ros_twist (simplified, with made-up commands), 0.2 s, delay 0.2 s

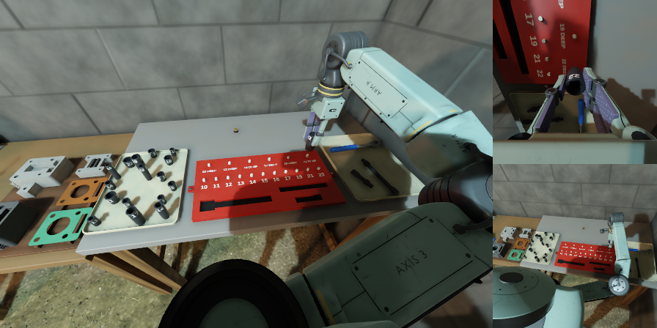R 654 -301 101, 0 1 -100, 100 -2 0, 28. Base. Camera 235 -13 459, 68 -11 -73, -16 -99 0

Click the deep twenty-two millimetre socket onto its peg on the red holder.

twist: {linear: {x: 0.000, y: 0.000, z: 0.000}, angular: {x: 0.00, y: 0.00, z: 0.00}}
gripper: {position: 0.000}
cmd_vel: {linear: {x: 0.000, y: 0.000}, angular: {z: 0.00}}
